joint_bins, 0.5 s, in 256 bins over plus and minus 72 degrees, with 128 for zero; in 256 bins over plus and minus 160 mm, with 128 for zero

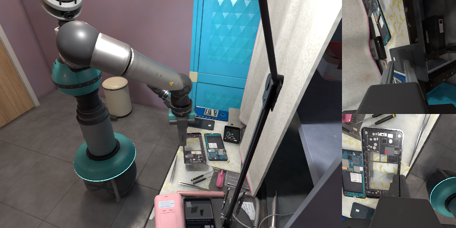R joints 8 115 -38 108 106 -53 119, 269 -476 755, 6 -3 -100, -90 43 -6, 1. L joints 59 -10 -91 79 16 -43 -38, 393 -332 731, 47 -71 -52, -29 43 -85, 20. Torso joints 75. Camera 19 -903 1246, 35 72 -60, 90 -44 -1

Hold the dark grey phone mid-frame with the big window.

131 130 126 129 129 129 126 0 127 129 129 131 124 126 130 65 128
